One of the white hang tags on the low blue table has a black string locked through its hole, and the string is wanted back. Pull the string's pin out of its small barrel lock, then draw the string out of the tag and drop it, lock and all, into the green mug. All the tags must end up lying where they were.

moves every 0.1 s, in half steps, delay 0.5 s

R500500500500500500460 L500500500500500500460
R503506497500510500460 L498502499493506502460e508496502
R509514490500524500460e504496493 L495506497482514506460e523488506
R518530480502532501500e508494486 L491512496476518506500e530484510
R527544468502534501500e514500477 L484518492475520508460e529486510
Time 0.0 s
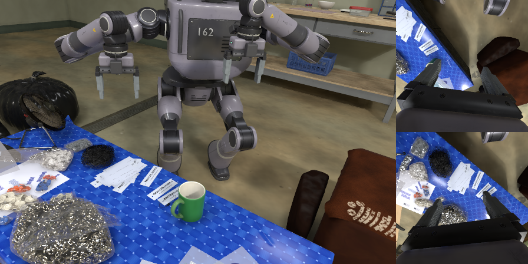C530 R444587449501600500598500521094e392562490 L537570455500600500598500520094e598545481

R536560458502534501460e523506469 L476528488473522507460e521498508
R544570452500536500460e530510464 L473536485473520507464e513514505
R547576446500536500500e539522463 L467542483475520508500
R548578444501534498500e549538463 L462546480475520508500
R548578444501534498500 L460550477473522507500e497548503
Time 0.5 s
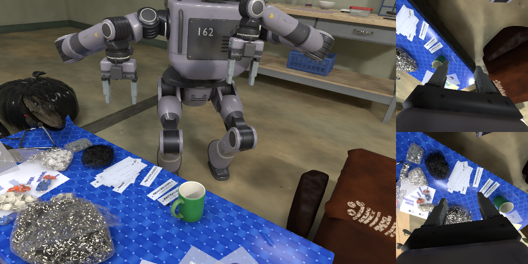C530 R447593444500600501600500501054e394562487 L535573454495599485600506508054e603542483

R547576446500536500500 L460550477473522507500
R547578448500536500500 L460550479473520507500
R547580448500534500500 L458550479473520507500
R547576448500534500500 L460548479473520507500
R547572448500536500500 L462548478473520507500
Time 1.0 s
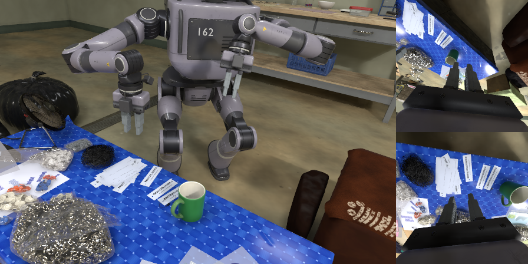C530 R460613431501600503595500469014e406569477 L526584449484592464598512486018e604550484

R541566453500536500500 L464544480473520507500
R536560458500536500500 L468540481475522508500
R532552465500536500500 L473534485475522508500
R528546470500534500500 L479530486473520507500
R523538475501534498500 L480526489473520507500
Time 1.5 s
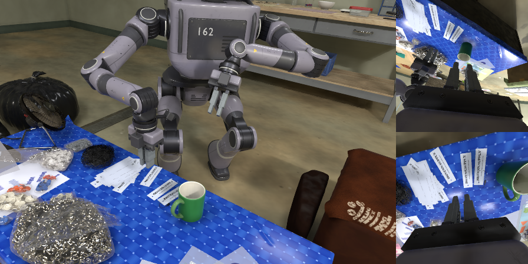C530 R472633417502600504580501440014e424578469 L515597443469579447593512465018e603561486

R518528480500532500500 L484520490473520507500
R514520485500524500500 L489514493473520507500
R509514490 L495510497475520508500
R504508493 L496506499482516506500
hold
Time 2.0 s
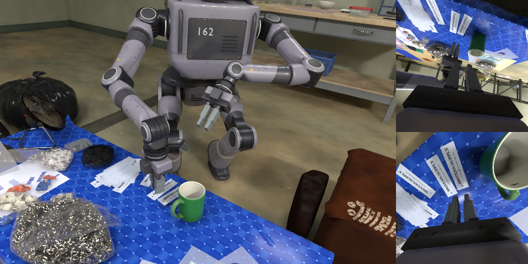C530 R480646408503600505556502417014e440581465 L508606439453563438583507445018e604570490

L500500500498502501500
hold
hold
R500502500
R504508501
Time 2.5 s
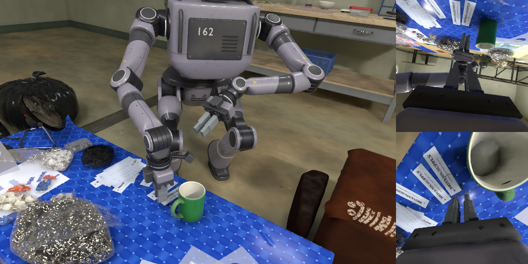C530 R482649405503600504547502412014e446581464 L506608438441548436574500432018e608575494

R508516502
R509522504
R507526504
R508524502
R504522501
R502518501
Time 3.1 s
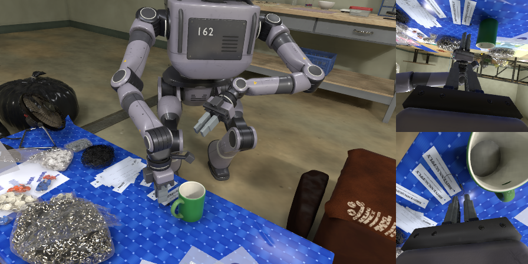C530 R483650405503600504547502412014e447582464 L506608438441548435574500432018e608576494

R502514501
R501508498
R498506499
hold
hold
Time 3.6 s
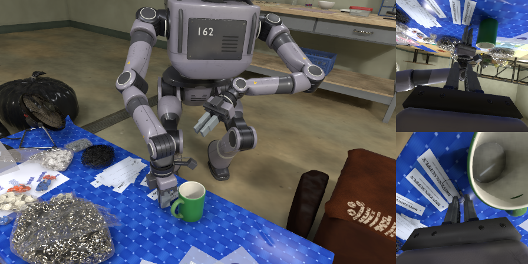C530 R484657406503600504547502412014e450583465 L506608438441548435574500432018e608576494

hold
hold
hold
hold
hold
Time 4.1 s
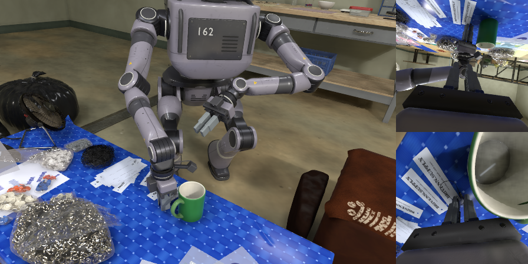C530 R484658406503600504547502412014e451583465 L506608438441548435574500432018e608576494

hold
hold
R500500500500500500486
hold
hold
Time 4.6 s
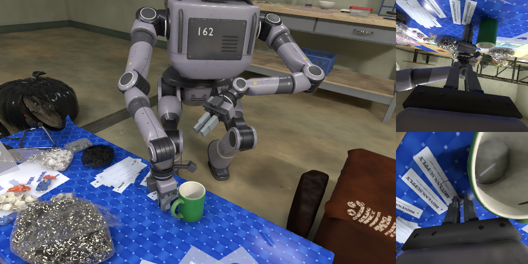C530 R484658406503600504547502412014e451583465 L506608438441548435574500432018e608576494

hold
hold
hold
hold
hold
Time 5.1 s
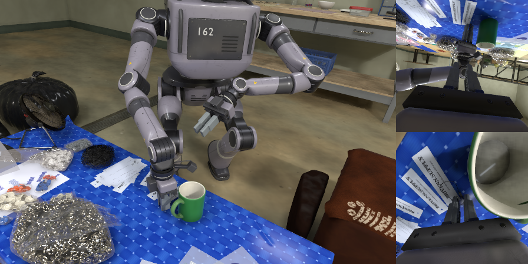C530 R484658406503600504547502412005e451583465 L506608438441548435574500432018e608576494

hold
hold
hold
R499496502
R497488503
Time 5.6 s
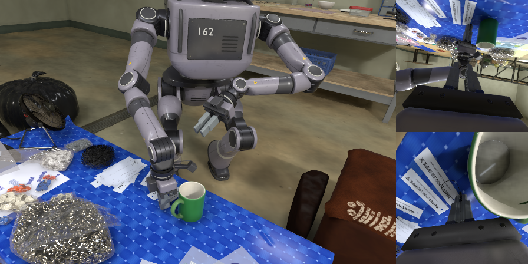C530 R484658406503600504547502412004e451583465 L506608438441548435574500432018e608576494

R494480509
R493470513501498498500
R493458517505494495500
R495450517509490490500 L499500498e499494496
R502444515512488487500 L496506493e494496492
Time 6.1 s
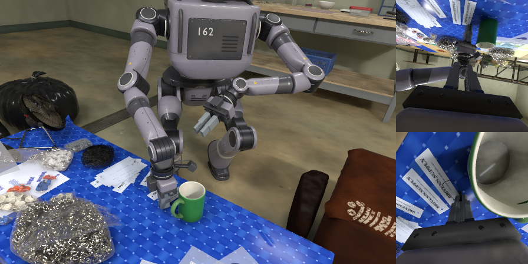C530 R484657406503600504547502412004e450583465 L506608438441548435574500432018e608576494

R507442514512488485500 L490512483
R507442512512486485500 L479522472
R507448512512486487500 L469530461
R508454510512488487500 L467534460
R508458508510488486500 L468530463500498500500
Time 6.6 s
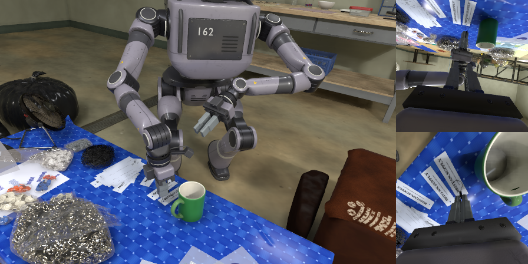C530 R483646410509599509553503415004e441583466 L506609437441548435574500432018e608575494

R506464508510488486500 L471524468
R504470507512486487500 L475520471
R505476505512486487500 L481516476
R505482503512488487500 L484514483
R505488503512488487500 L488510489
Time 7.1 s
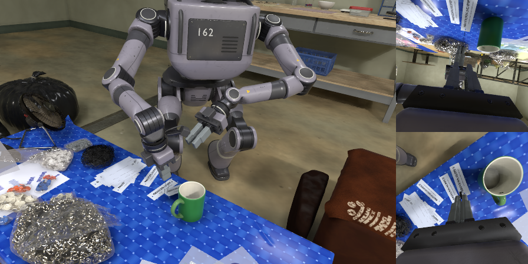C530 R485632413520596521563504423004e438580464 L498616428441548435574500433018e597578491

R503492503510488486500 L493506494
R501496502506492491500
L501500498
R500500500500500500500 L501500498
hold
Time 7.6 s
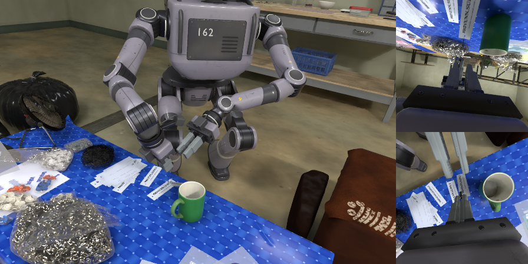C530 R486626414528590534572503431004e441576462 L493620422441548435574500433018e590579489

hold
hold
L493500496
L486500490
L479500486
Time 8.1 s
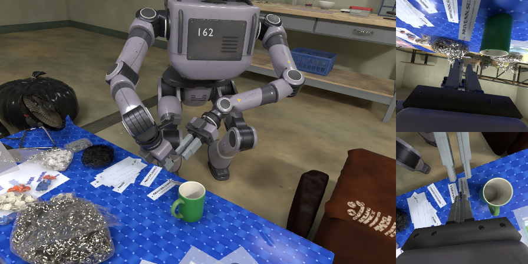C530 R486626414531588537575502434004e443575461 L493621422441548435574500433018e589579489

L479500486
L481504487
L485506488e477492494
L488508489
L492506492
L495506495
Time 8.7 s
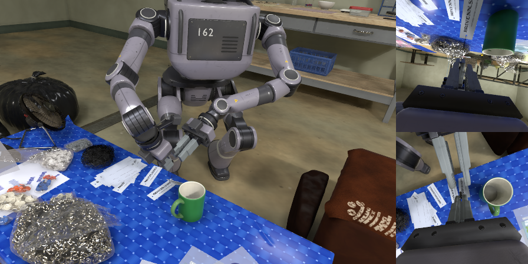C530 R486626414531588537575502434004e443575461 L489621419441548435574500433018e584579488

hold
hold
L500500500500500500482
hold
hold
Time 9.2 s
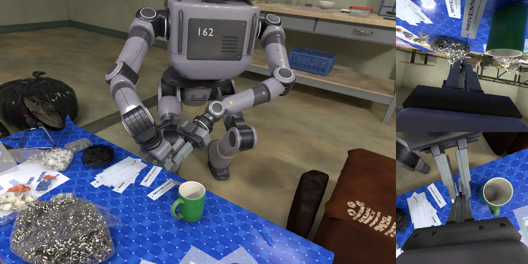C530 R486626414531588537575502434004e443575461 L486622417441548435574500433018e580578487

hold
hold
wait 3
R500500500500500500514
R500500500500500500508
hold
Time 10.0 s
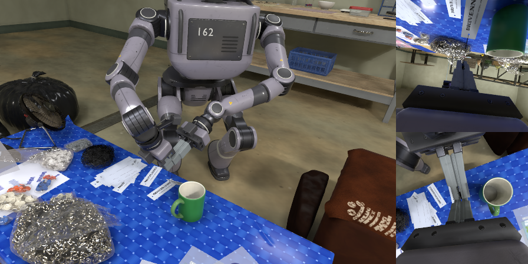C530 R486626414531588537575502434004e443575461 L486622417441548435574500433004e579578487

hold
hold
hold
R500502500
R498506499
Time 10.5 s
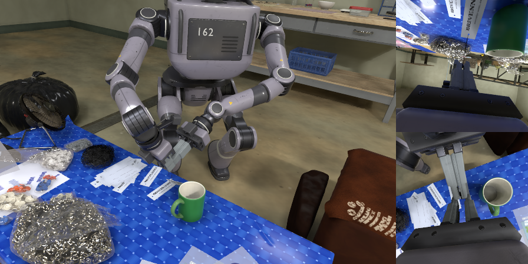C530 R486626414531588537575502434018e443575461 L486622416441548435574500433004e579578487

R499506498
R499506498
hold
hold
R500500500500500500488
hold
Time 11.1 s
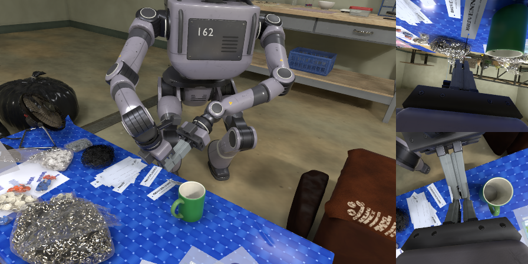C530 R486627414531588537575502434012e443575461 L486622417441548435574500433004e579578487

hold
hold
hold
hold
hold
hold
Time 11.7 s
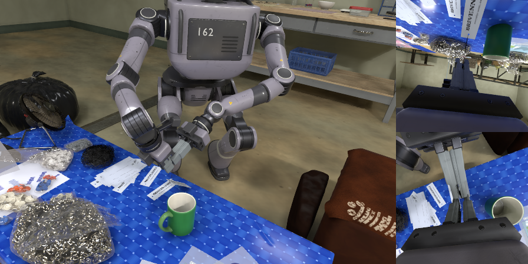C530 R486627414531588537575502434012e443575461 L486622417441548435574500433004e579578487

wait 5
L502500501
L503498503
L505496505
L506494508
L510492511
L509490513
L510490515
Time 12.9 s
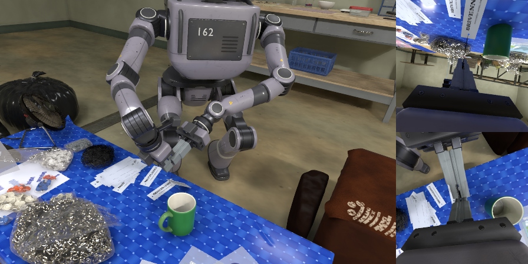C530 R486627414531588537575502434002e443575461 L486622417441548435574500433004e580578487

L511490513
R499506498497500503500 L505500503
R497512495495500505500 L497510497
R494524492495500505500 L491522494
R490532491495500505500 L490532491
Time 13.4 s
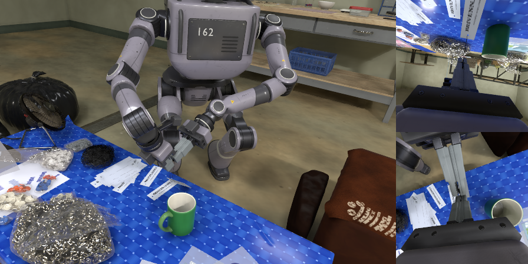C530 R486627414531587537575502434002e443575461 L488621419441548435574500433004e583578488

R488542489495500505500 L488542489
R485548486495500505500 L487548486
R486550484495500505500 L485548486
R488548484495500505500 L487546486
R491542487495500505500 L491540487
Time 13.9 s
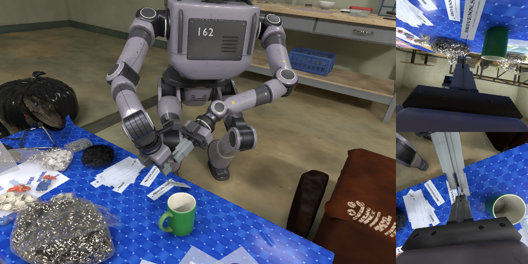C530 R485632413528590534575502434002e444576461 L488624418441548435574500433004e581580488

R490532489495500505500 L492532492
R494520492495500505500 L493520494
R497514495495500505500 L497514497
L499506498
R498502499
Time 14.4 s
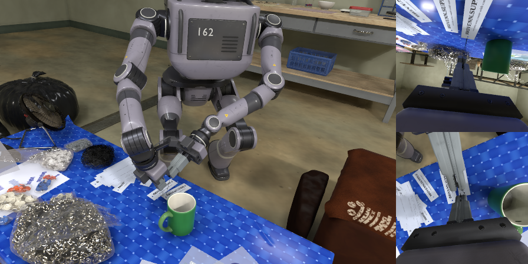C530 R481644409524592530575502434002e451575460 L484636415441548435574500433004e571585492

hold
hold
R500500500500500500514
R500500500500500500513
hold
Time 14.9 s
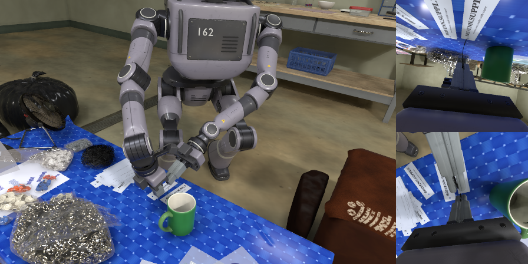C530 R480647408521594527575502434002e452576460 L483640414441548435574500433004e567585493

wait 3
R500498500500500500526
R497490497498496499500
R492476492496492501500 L499498498
R487456486496488501500 L494484492
R478438482496488501500 L488466484
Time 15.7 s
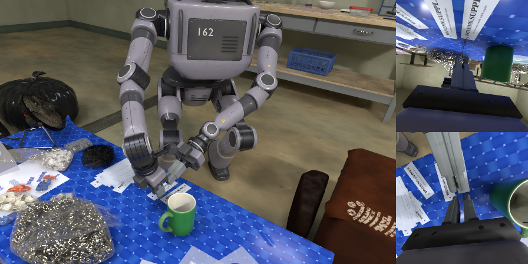C530 R480647408521594527575502434015e452576460 L483640414441548435574500433004e567585493

R457428489496490501500 L484450483
R435432502498490501500e423486509 L486446484
R419444516498490499500 L490452489
R413456525496488499500 L495464495e508470484
R412464527496488501500 L499468498
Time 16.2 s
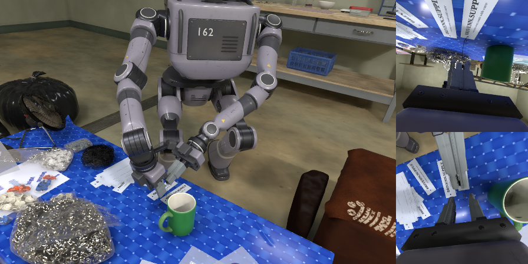C530 R478641406519595526579501439041e448573460 L482637412441548435574500433004e566583491

R421466525498490501500 L498468499
R437472521498490499500 L498470499
R450480516498490501500 L500470500
R466486512498488501500 L501468498
R478490507496490501500 L500468500
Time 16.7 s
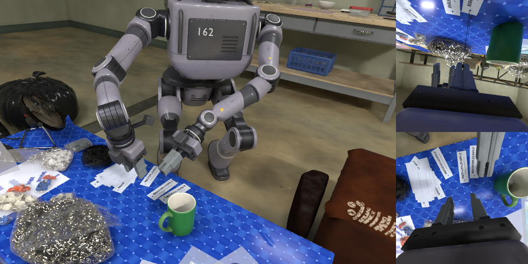C530 R459625408516596523585499447041e425572465 L480626409441548435574500433004e567574486

R489496503498494499500 L500470500
L500470500
L500468500
L500468500
R500500500 L500474500
